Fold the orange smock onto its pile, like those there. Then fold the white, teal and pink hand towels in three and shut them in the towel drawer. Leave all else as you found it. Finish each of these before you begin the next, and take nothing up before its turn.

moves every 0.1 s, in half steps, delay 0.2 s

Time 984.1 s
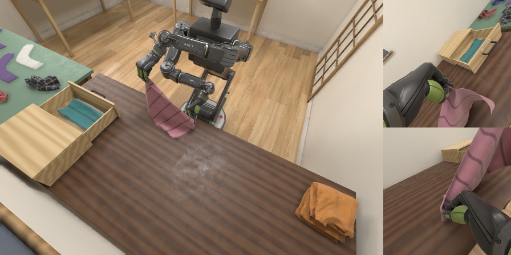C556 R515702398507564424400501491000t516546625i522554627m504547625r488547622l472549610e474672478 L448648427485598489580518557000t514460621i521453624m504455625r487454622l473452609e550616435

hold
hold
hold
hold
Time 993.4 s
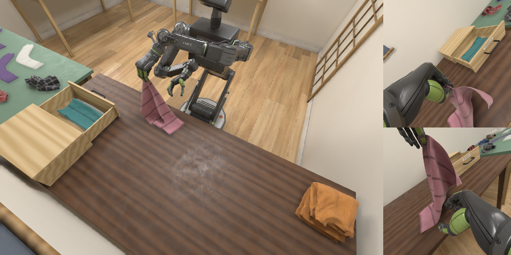C556 R487693445501550413400499499048t515515624i521578625m504578625r488578621l472581610e457710520 L448648427488599490577516562000t514460621i521453625m504455625r487454622l473452609e548616436

R467498518489526502500e526522526 L503496495505476496500
R467498518489526502500e524518522 L503496495503476495500
R468500517487528501500e524516517 L504496498503478495500
R469498512489528502500e527516514 L506494499505478496500
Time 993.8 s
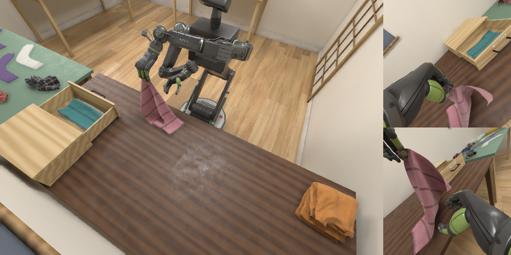C556 R478693450483542411402499519050t515515624i521579625m504579625r488579621l472582610e463716526 L448648426492599492565511575000t514460621i521453625m504456624r487454622l473452609e544614440

R470498508492526504500e532516510 L506494499505476496500
R469498505492526504500e535516510 L504496498504476498500
R468498504492526504500e535514506 L504496498504478498500
R469496502494526505500e536512504 L504494498506478499500
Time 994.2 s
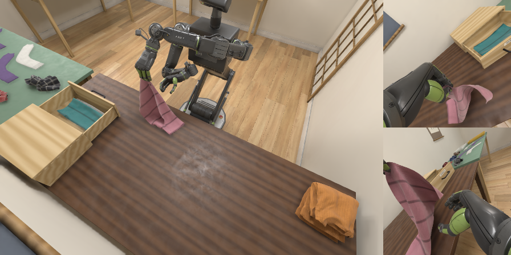C556 R470693452464535413408500538050t515514624i521579625m504579625r488579621l472582610e469719530 L449647426497600495551506586000t514460621i521453625m504456624r487454622l473452609e539613445

R470498503494526505500e538510502 L504494501506476499500
R470498503492526504500e537508500 L506494499505476496500
R470498503492524504500e534508497 L506496499505478496500
R483498503495514504500e521504498 L503496500503486500500
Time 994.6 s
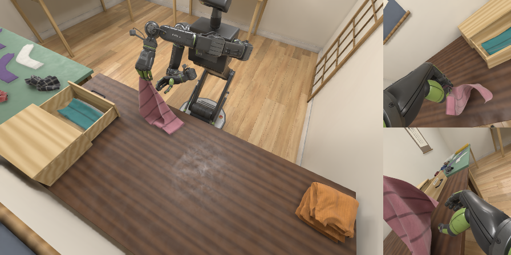C556 R462693453447530420417500555050t515514624i521579625m504579625r488579621l472582610e477722530 L449647425499600498536502593000t514459621i521452625m504456624r487454622l473452609e535613450

R496498502
hold
L504498501
hold
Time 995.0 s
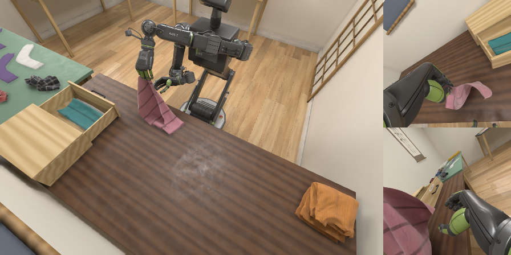C556 R458693454438525426423500564050t515514624i521579625m504579625r488579621l472582610e482723530 L449646425500600501525499597000t514459621i521452625m504456624r487454622l473452609e531614454

hold
hold
hold
hold
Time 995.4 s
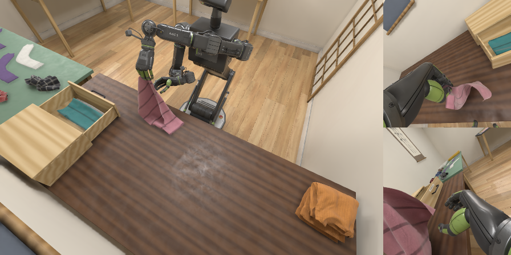C556 R458693454438525426423500564050t515514624i521579625m504579625r488579621l472582610e482723530 L450646425500600500525500597000t514459621i521452625m504456624r487454622l473452609e532614454

L503498500
hold
hold
hold
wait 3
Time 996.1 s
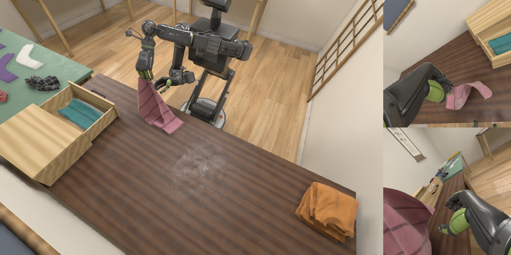C556 R458693454438525426423500564050t515514624i521579625m504579625r488579621l472582610e482723530 L449647425500600500526500597000t514459621i521452625m504456624r487454622l473452609e532614454

R488496489500508500500e518500486
R474496479500516500500e530498472
R470496473500518500500e521492464
R469494475499518502500e504486461
R469496475499518502500e487482456
